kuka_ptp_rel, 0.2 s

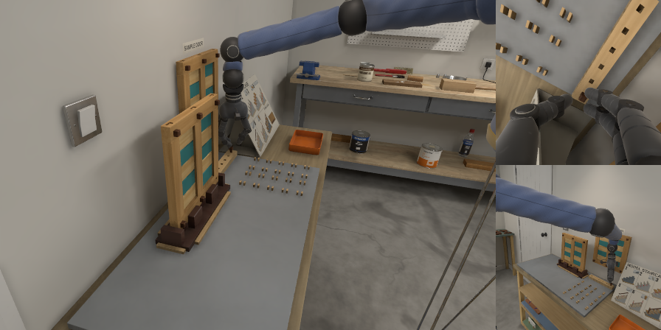R joints 77 46 -94 65 -75 -9 83, 877 -534 100, 1 -11 -99, 89 45 -4, 20, tips 0 -22 176, 15 20 178, -15 21 178. Torso joints 880. Base. Camera 492 643 637, 23 -85 -46, -96 -28 4

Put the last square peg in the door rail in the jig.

PTP_REL {A1 -0.43, A2 -0.95, A3 -0.11, A4 -1.97, A5 0.63, A6 0.24, A7 -0.98}
GRIP(19.2)
